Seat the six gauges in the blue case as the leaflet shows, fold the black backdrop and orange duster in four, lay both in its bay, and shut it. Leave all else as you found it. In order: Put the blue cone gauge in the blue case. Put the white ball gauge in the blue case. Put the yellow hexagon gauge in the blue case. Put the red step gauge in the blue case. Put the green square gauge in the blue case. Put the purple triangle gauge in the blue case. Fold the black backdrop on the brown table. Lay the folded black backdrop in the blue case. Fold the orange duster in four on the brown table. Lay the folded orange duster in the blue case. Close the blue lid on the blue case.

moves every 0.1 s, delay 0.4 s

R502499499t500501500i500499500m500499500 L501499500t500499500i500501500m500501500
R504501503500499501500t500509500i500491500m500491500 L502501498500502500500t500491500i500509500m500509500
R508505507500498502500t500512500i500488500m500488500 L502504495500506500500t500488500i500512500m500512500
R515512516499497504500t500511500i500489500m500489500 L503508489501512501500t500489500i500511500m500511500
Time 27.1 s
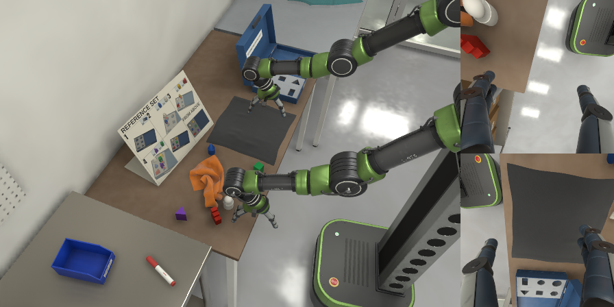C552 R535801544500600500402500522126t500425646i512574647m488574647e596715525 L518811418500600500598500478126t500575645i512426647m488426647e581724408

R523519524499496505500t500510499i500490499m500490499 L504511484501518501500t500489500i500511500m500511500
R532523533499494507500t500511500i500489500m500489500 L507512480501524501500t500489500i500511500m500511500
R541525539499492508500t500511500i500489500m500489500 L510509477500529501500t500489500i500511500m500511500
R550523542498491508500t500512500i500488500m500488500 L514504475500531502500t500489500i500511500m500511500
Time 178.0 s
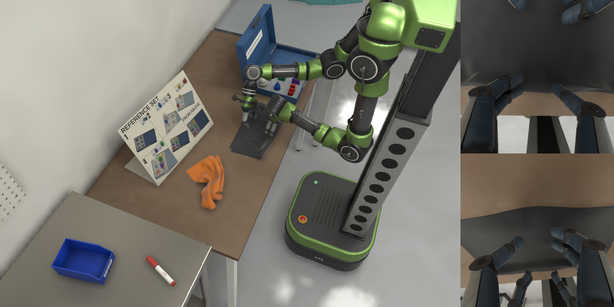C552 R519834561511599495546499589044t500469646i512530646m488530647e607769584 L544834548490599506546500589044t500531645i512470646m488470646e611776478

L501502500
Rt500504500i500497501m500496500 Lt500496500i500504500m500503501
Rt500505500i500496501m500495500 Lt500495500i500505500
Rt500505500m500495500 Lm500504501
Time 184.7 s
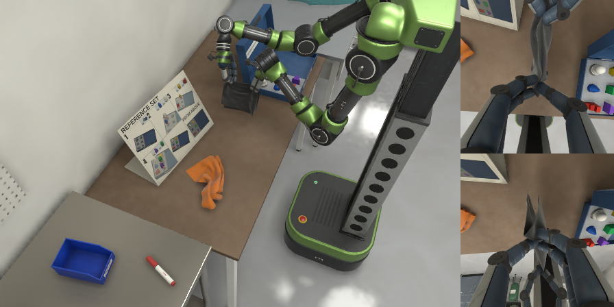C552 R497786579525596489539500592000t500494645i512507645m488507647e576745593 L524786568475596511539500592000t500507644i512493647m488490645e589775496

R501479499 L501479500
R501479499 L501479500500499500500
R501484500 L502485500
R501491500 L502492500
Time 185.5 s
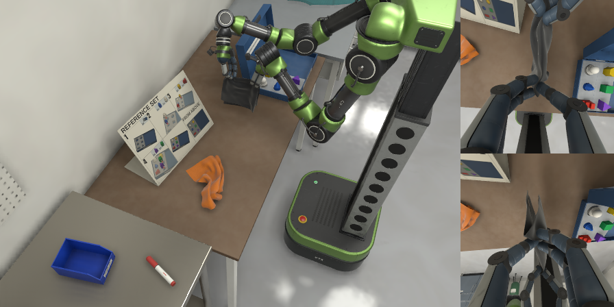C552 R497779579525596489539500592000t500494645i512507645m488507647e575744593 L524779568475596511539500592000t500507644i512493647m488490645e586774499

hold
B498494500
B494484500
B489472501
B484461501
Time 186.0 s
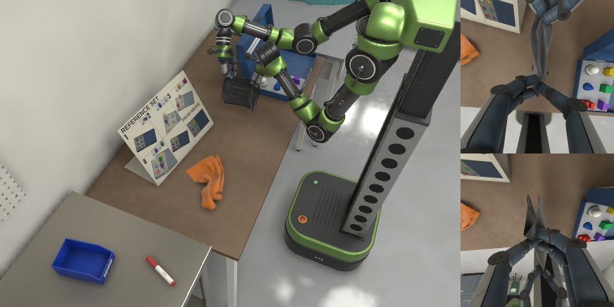C552 R497779579525596489539500592000t500494645i512507645m488507647e575743593 L524779568475596511539500592000t500507644i512493647m488490645e586774499

B480452500
B477446500
B476442501
B476440501
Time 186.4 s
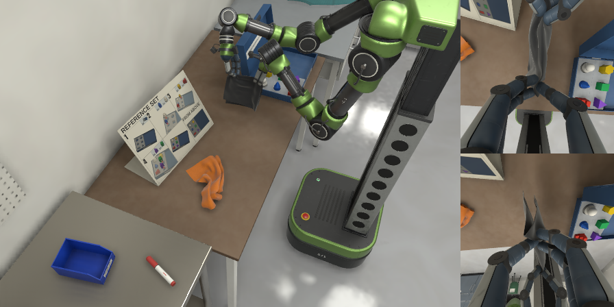C552 R505779586525596490539499592000t500494645i512507645m488507647e583744601 L531779575475596511539499592000t500507644i512493647m488490645e594774507

B477442501
B478446501
B480452501
B484461500
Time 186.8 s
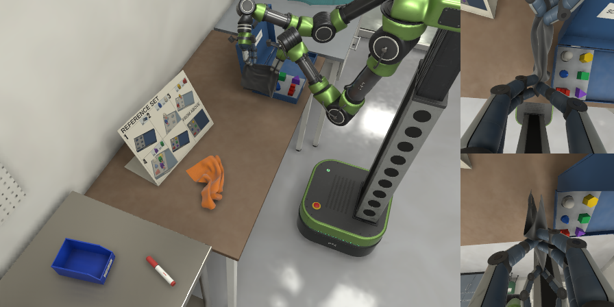C552 R524779605525596490539500592000t500494645i512507645m488507647e601743619 L551779594475596511538500592000t500507644i512493647m488490645e613774526

B488472500
B493483500
L498500496
hold
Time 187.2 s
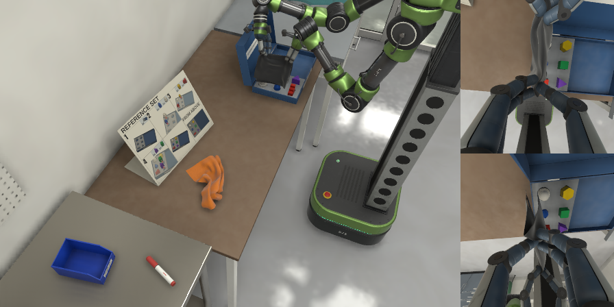C552 R540779621525596489538500592000t500494645i512507645m488507647e617743635 L567779610474596510538500592000t500507644i512493647m488490645e628774541

hold
hold
hold
hold
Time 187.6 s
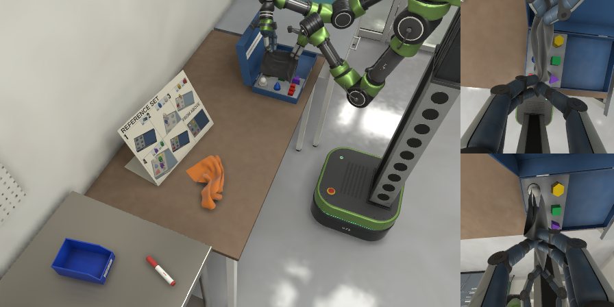C552 R543779624525596489538500592000t500494645i512507645m488507647e620743638 L569779613475596511538500592000t500507644i512493647m488490645e632774545

hold
hold
hold
hold
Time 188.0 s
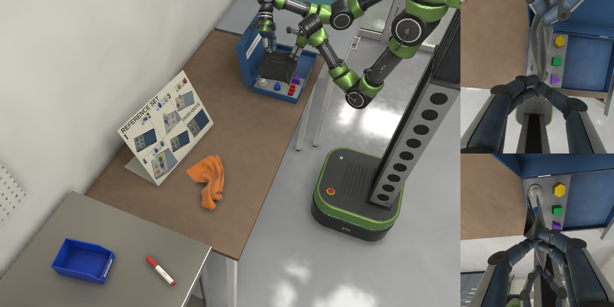C552 R543779624525596490538500592000t500494645i512507645m488507647e620743638 L569779613475596511538500592000t500507644i512493647m488490645e632774545

hold
hold
hold
hold
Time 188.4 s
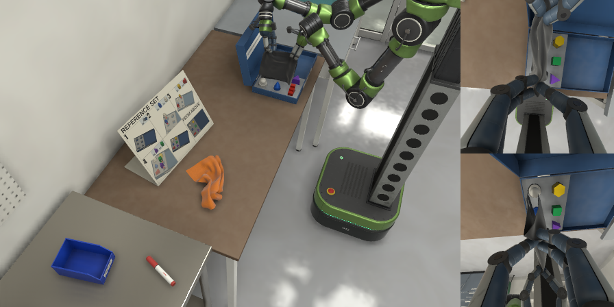C552 R543779624525596490538500592000t500494645i512507645m488507647e620743638 L569779613475596511538500592000t500507644i512493647m488490645e632774545

hold
hold
hold
L501499500
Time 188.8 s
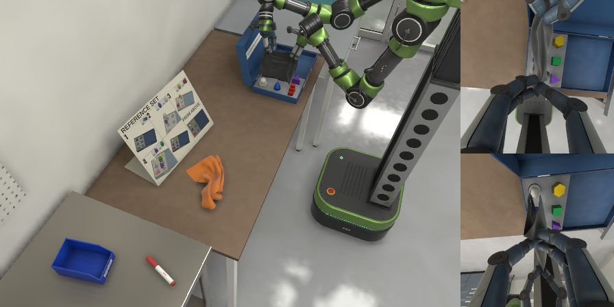C552 R543779624525596490538500592000t500494645i512507645m488507647e620743638 L570779613475596511538500592000t500507644i512493647m488490645e632774545

hold
hold
hold
hold
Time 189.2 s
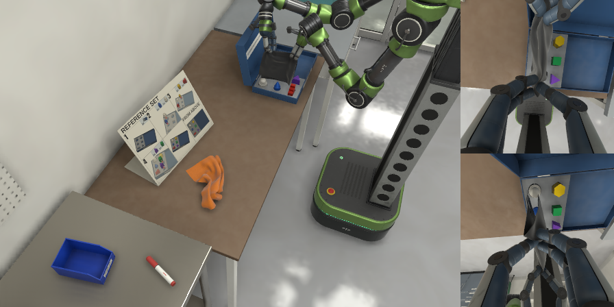C552 R543779624525596490538500592000t500494645i512507645m488507647e620743638 L569779613475596511538500592000t500507644i512493647m488490645e632774545

hold
hold
R502507500501500503500 L503507499501500503500
R504516501501501505500 L505517500501501506500
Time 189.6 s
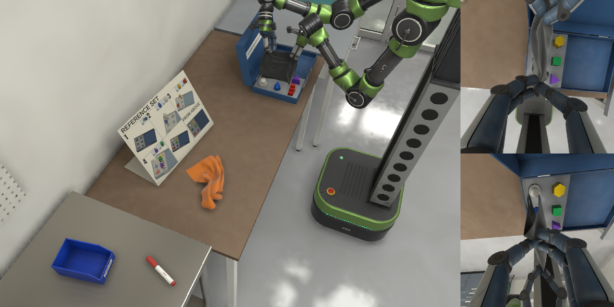C552 R543779624525596490538500592000t500494645i512507645m488507647e620743638 L569779613475596511538500592000t500507644i512493647m488490645e632774545

R509527509503501508500 L509528507503501508500
R513534518505501508500 L513534517505501509500
R517535530508500506500 L517536529508501506500
R518534539510500502500 L520534538510501503500
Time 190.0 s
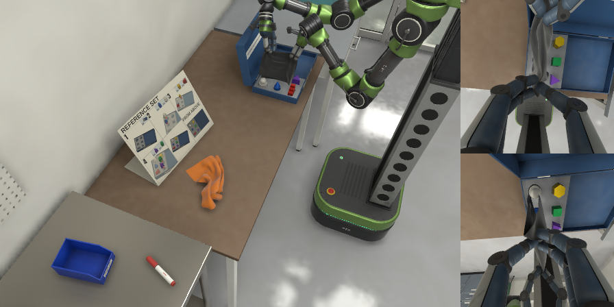C552 R543781624523597490538500592000t500494645i512507645m488507647e622745638 L570781613472595511538500592000t500507644i512493647m488490645e634775543

R519529544509500499500 L521530543509500500500
R520526545506501498500 L521526545507500498500
R520523545503501496500 L521524546504500496500
R520522546502501494500 L521522546503501494500
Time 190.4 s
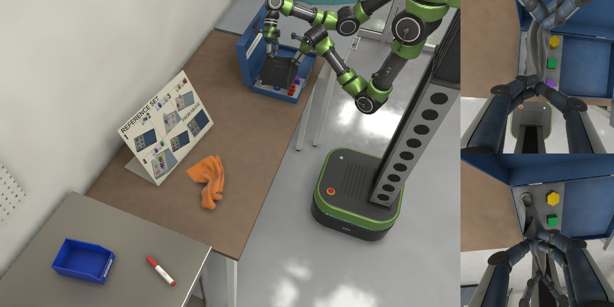C552 R548793633516599498539496592000t500494645i512507645m488507647e630754639 L574793622465592519540496592000t500506644i512493647m488490645e642776538

R520522546502500492500 L521522546503501492500
R520522545504500492500 L521523545504501491500
R520523544506501493500 L521524545506501492500
R520523543507501494500 L521524544507501494500
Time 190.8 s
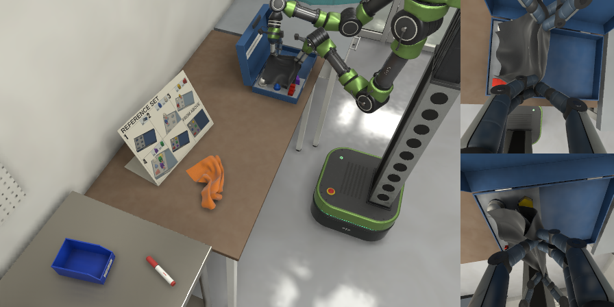C552 R554802649520598503540489591000t500494645i512507645m488507647e634756644 L581802637469592524539489591000t500506644i512493647m488491645e641776541

R519524541506500496500 L520524542506501496500
R518525538505499499500 L519525539504501497500
R516526535504499502500 L517526535502501496500
R515527531504499504500 L515528532501501495500
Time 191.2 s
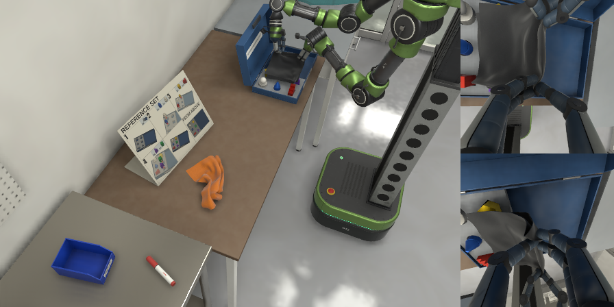C552 R561810665529596508539481590000t500494645i512507645m488506647e635755650 L587810654478593529539481590000t500506644i512493647m488491645e638774548

R514527529505499505500 L514528529501501494500
R513528526507498506500 L513528527502502493500
R512525522508498505500 L511525523503502493500
R510522519509498504500 L510522519504502493500
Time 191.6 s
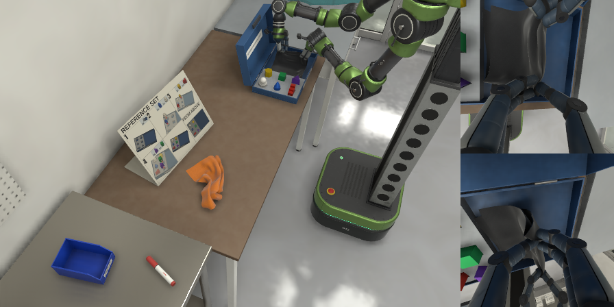C552 R567820678528595513538477589000t500494645i512507645m488506647e638757654 L593819667482593532539477589000t500506644i512493647m488491645e636772556

R508518515509499502500 L508519515506501494500
R506516511509499501500 L506516512506501495500
R504510507t500512493i500492496m500489494 L504511507t500489494i500511494m500505498
Rt500498498i500503499m500502498 L503505503t500503499i500498498m500497500
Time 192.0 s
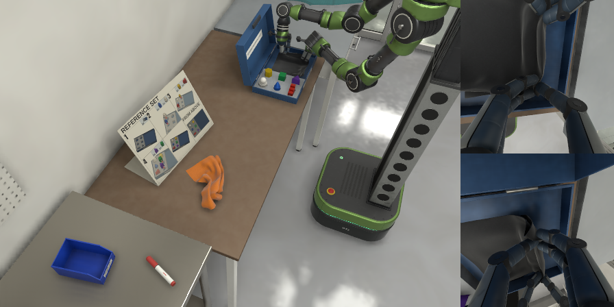C552 R570828686523595520538472588000t500494645i512507645m488506647e642759654 L596828675490594534538472588000t500506644i512493647m488491645e634770562

Rt500487501i500511501m500511500 Lt500513501i500489499m500491502
Rt500485502i500512502m500513501 L501501499501500500500t500515502i500488500m500490502
Rt500487502i500510502m500511501 Lt500512502
Ri500504501m500505500 Lt500505501
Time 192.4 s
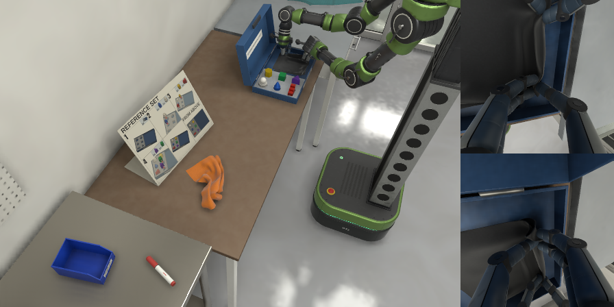C552 R572833690521593529538465586000t500493644i512508645m488507646e645761653 L598833679495592539538466586000t500507644i512492647m488490645e632768566

Rt500495501 Lt500501500i500499500m500496501
Lt500499500m500496501
Rt500496501 Lm500495501
hold
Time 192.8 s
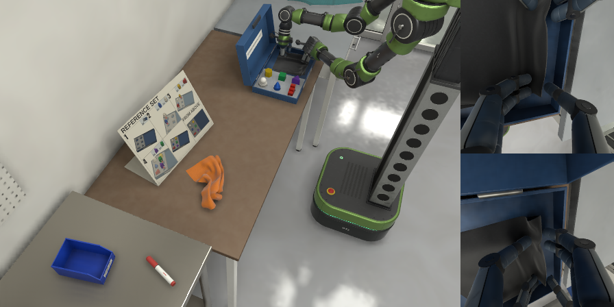C552 R572833691521593529538465586021t500481645i512519647m488519647e645761653 L598833679495592540538465586022t500521646i512481647m488483646e632768566

Lm500495502
Lm500495502
Lm500494502
L501499499
R501496498 L501495499m500494502
R501489498t500496502 L501489499m500494502
R501480498 L501480499
R501472499t500500501 L501472499m500499500
R501466499t500503499 L501465499m500503499
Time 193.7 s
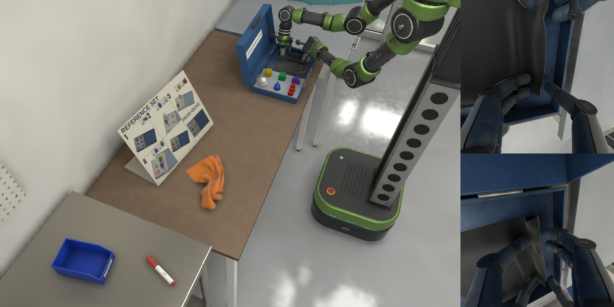C552 R572833691521593529538465586023t500480645i512519647m488519647e645761653 L598833679495592540538465586022t500520645i512481647m488481647e632768566

R501465499500499500500t500499499i500504500m500504500 L500465498t500503500i500497500m500501499
R501475500499496502500t500495499i500507500m500507500 L497474491499500499500
R501487501498492503500 L493486482499499498500
R500497503497486505500 L488495469497498497500
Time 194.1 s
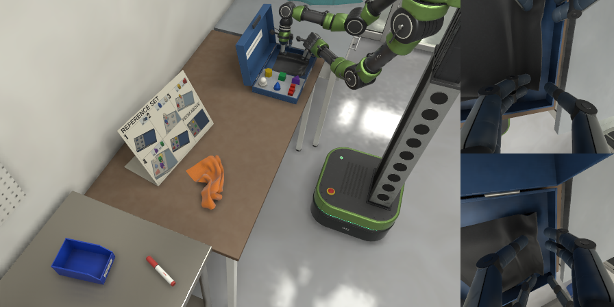C552 R572825691521593529538465586025t500477647i512519647m488519647e646762653 L599825679495592540538465586024t500520645i512481647m488477648e633769564

R499500505496480507500 L484497457496497497500
R499501506496474510500 L478496444495496496500
R499501507497470511500 L475494435494495495500
R499501505499468511500 L474493429494495495500
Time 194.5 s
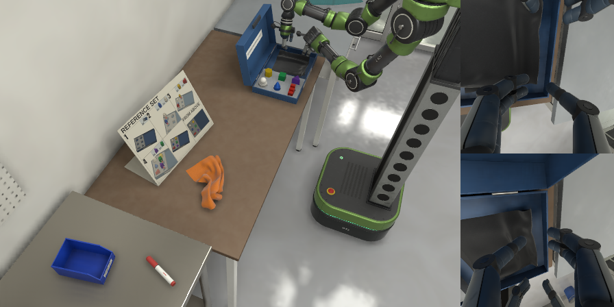C552 R572819691515595529531468589035t500473646i512525647m488526647e647763653 L597818674496592538536465587028t500523646i512478647m488478647e633770561

R498500504502468510500 L474492427493494495500
R497500503505467509500 L475492427493494496500
R497500502507467508500 L475493427493493496500
R497500500510468506500 L475495426493494497500
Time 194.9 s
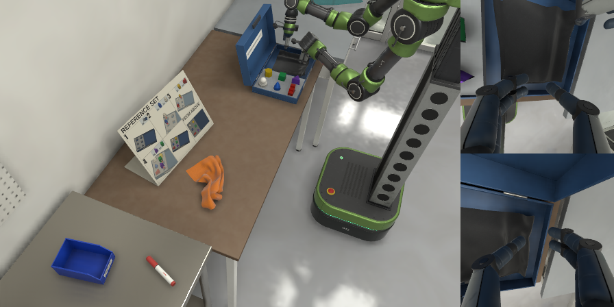C552 R571819694494596526503474596036t500473646i512526647m488526647e651764654 L589817653499595533530469590028t500523646i512478647m488478647e635774549

R496499498512468504500 L475497426493494497500
R496499496514469502500 L476498426493494497500
R497499495514469501500 L476499427493494497500
R498499494515469499500 L478498433493494497500
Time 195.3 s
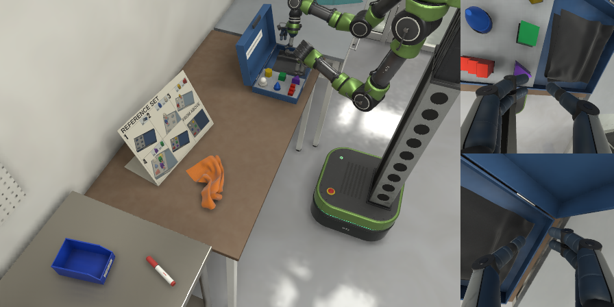C552 R569820695474593527469466589036t500473646i512526647m488526647e654766653 L580814628502597526521474594028t500523646i512478647m488478647e639776539

R499499494515469497500 L481498441494495498500
R499500492515470494500 L485498455495496499500
R500499492515470493500 L489499468496497499500
R500499491515470491500 L494499482
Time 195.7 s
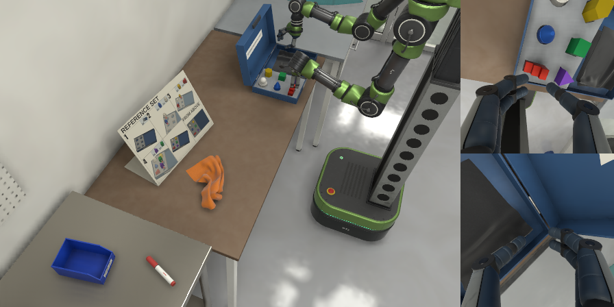C552 R567819694461587530440452564036t500473646i512526647m488526647e656768650 L572814603504598519514481597028t500523646i512478647m488478647e642777534

R501499491514470490500
R502499490513471488500
R502499489512471487500 L500500499
R502498487511471486500
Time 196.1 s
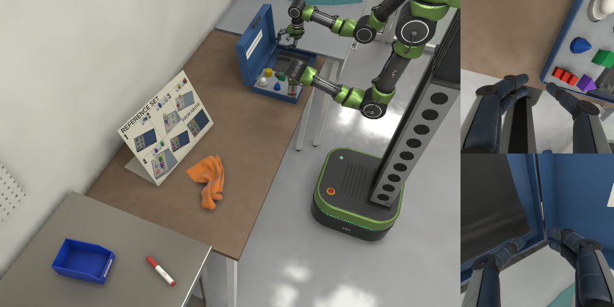C552 R567819691457585530421448534036t500473646i512526647m488526647e656769647 L568814590505599515509485598028t500523646i512478647m488478647e642777533

R502498486510470486500
R502496485508470485500
R501495483507470485500
R501493481507471484500
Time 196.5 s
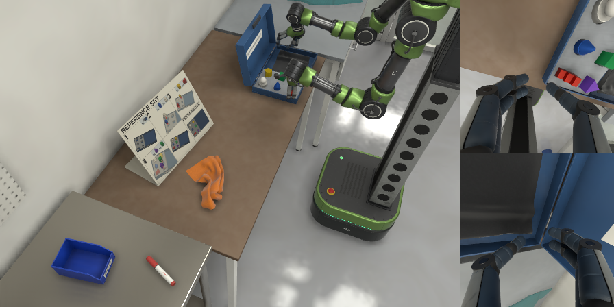C552 R567819687459587527409460491036t500473646i512526647m488526647e656769643 L567814589505599514509486599028t500523646i512478647m488478647e642777533

R500492480506471484500
R500491478505470483500
R500490476504470483500
R501488474503470484500
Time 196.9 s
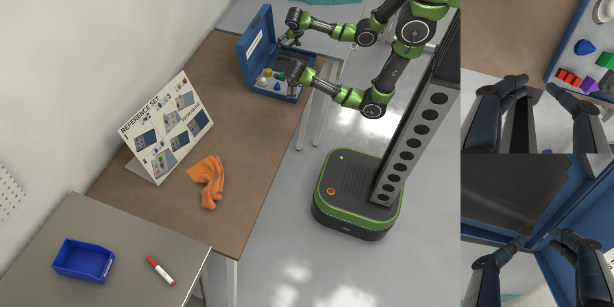C552 R568818682466592522413479455036t500473646i512526647m488526647e655769641 L567814589505599514509486599028t500523646i512478647m488478647e642777533

R501486472502470484500
R502484471501470484500
R502484470500470484500
R502483469498469485500
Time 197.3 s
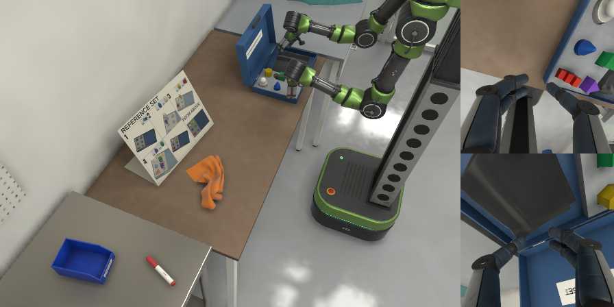C552 R568815675477596518430496429036t500473646i512526647m488526647e653768638 L567814589505599514509486599028t500523646i512478647m488478647e642777533

R503483469497469485500
R504483470496471487500
R504484473496474488500
R503487478496479491500
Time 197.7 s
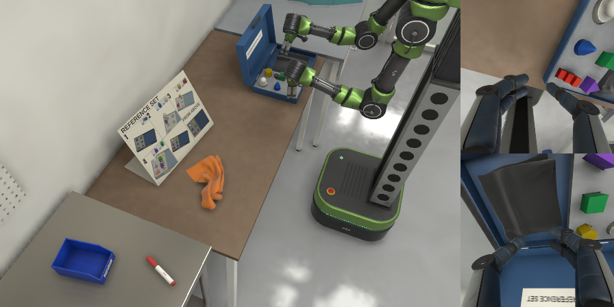C552 R568809663492599512465508407036t500473646i512526647m488526647e652768634 L567814589505599514509486599028t500523646i512478647m488478647e642777533

R503490484497485493500
R502495491498491496500
hold
hold
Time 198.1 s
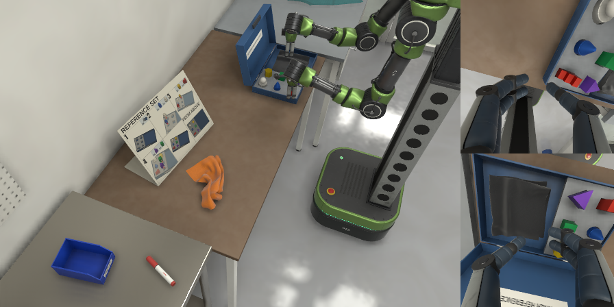C552 R570805654503600507494508400036t500473646i512526647m488526647e652768632 L567814589505599514509486599028t500523646i512478647m488478647e642777533

hold
hold
hold
R502499499
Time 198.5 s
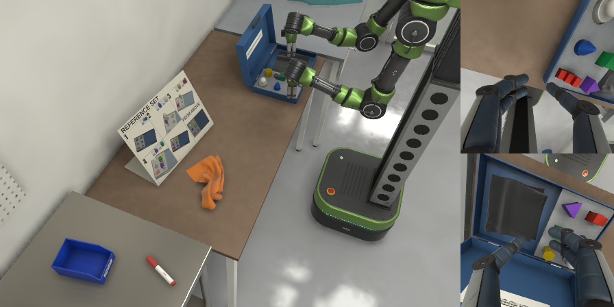C552 R570803651507600506506505400036t500473646i512526647m488526647e651768631 L567814589505599514509486599028t500523646i512478647m488478647e642777533

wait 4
B501504500
B503510500
B505518500
B507525500
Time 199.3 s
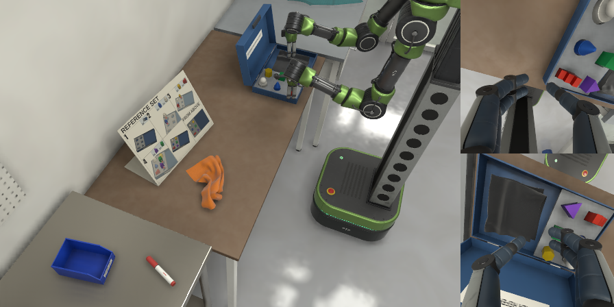C552 R570803651507600506506505400036t500473646i512526647m488526647e651768631 L567814589505599514509486599028t500523646i512478647m488478647e642777533

L499500497 B509533500
B511539499
B512545499
B514550500
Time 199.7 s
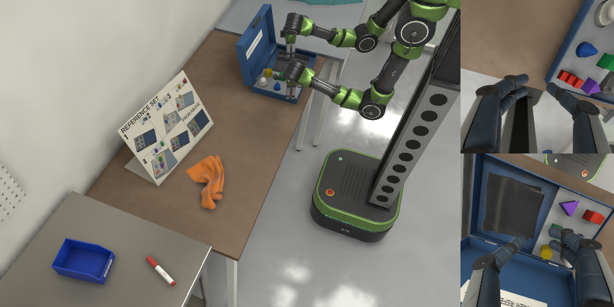C552 R567803647507600505506505400036t500473646i512526647m488526647e647768625 L564813586505599514509486599028t500523646i512478647m488478647e637777527

B515556500
B516560499
B517563499
B518565500
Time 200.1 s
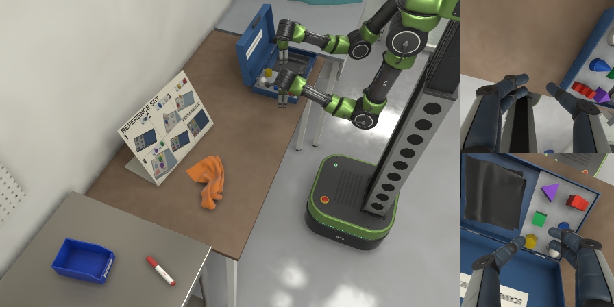C552 R556803633507600506505505400036t500473646i512526647m488526647e635768610 L553814571505599514509486599028t500523646i512478647m488478647e625777512

B519567500
B519568499
B519569499
B519568500
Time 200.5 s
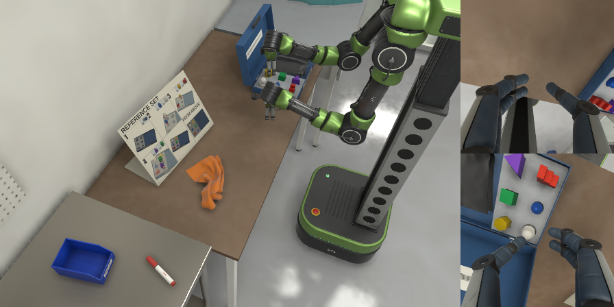C552 R539803611507600506505505400036t500473646i512526647m488526647e618768588 L536814550505599514509486599028t500523646i512478647m488478647e608777490

B518566500
B517564499
B517561499
B516557500
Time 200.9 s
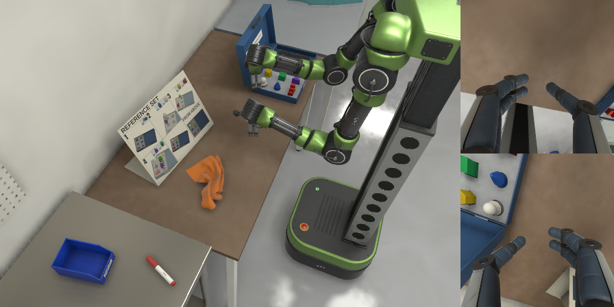C552 R520803588507600506505505400036t500473646i512526647m488526647e599768565 L517814526505599514510486598028t500523646i512478647m488478647e589777466

B514552500
B513547499
B511541499
B509534500
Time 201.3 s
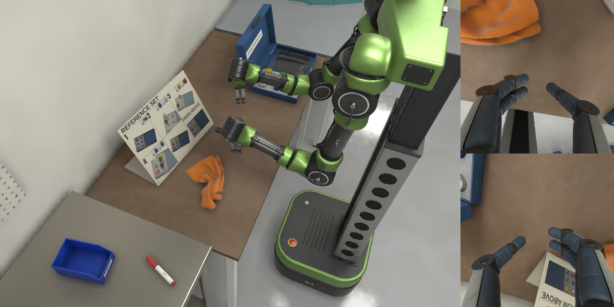C552 R503803566507600506505505400036t500473646i512526647m488526647e582768543 L500814504505599514510485598028t500523646i512478647m488478647e572777445

B507527500
B506521500
B504514500
hold
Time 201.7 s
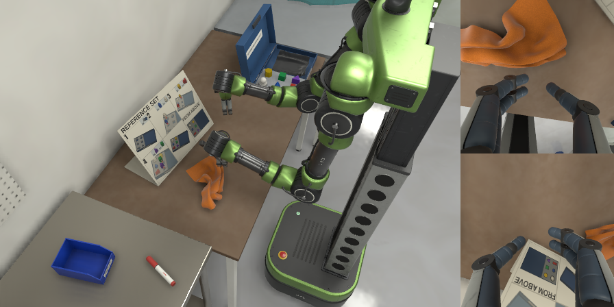C552 R491803550507600506505505400036t500473646i512526647m488526647e571768529 L487814489505599514510485598028t500523646i512478647m488478647e561777430

hold
hold
hold
hold
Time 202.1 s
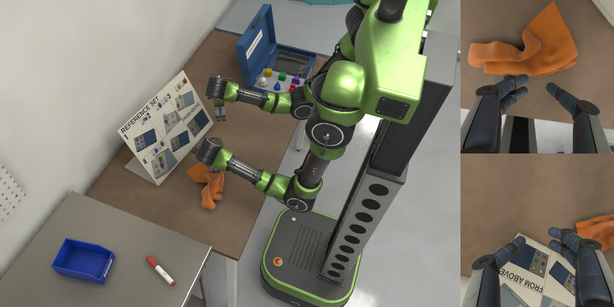C552 R486803544507600506505505400036t500473646i512526647m488526647e567768524 L482814482505599514510485598028t500523646i512478647m488478647e557777425

hold
hold
hold
hold
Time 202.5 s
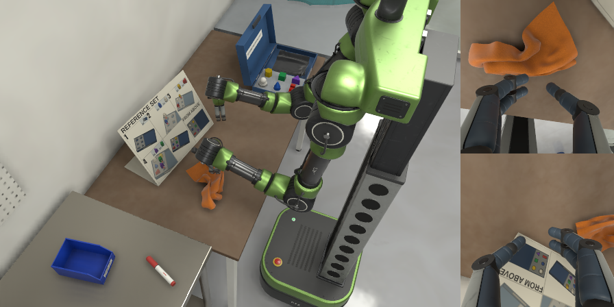C552 R486803544507600506505505400036t500473646i512526647m488526647e567768524 L483813483505599514510486598028t500523646i512478647m488478647e557777425

L499501494499499500500
L496503486498498501500
L491506474497496501500
L487509464495495501500
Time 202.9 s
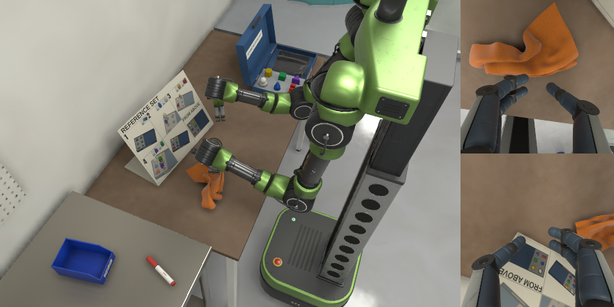C552 R486803544507600506505505400036t500473646i512526647m488526647e567768524 L482814482505599514510486598028t500523646i512478647m488478647e557777425

L482512453494494502500
L480513447493493502500
L481513447493493502500
L483511453493493502500
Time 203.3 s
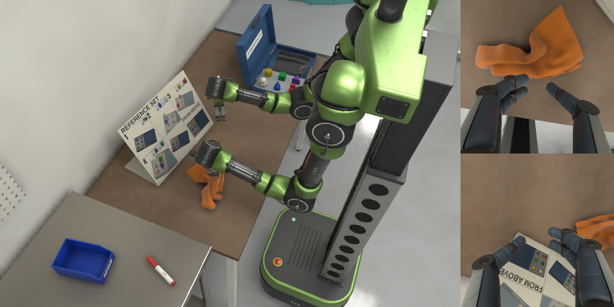C552 R486803544507600506505505400036t500473646i512526647m488526647e567768524 L480815477504599512507488599028t500523646i512478647m488478647e557777425

L487509463494495502500
L491506474496496502500
L495503485
hold
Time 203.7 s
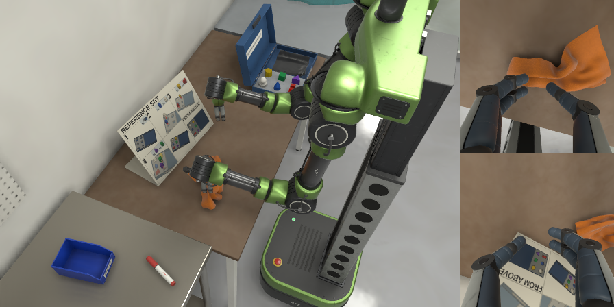C552 R486803544507600506505505400036t500473646i512526647m488526647e567768524 L473820459502600505499495600028t500523646i512478647m488478647e557777423

L500499498499500500500
L501499500
hold
hold
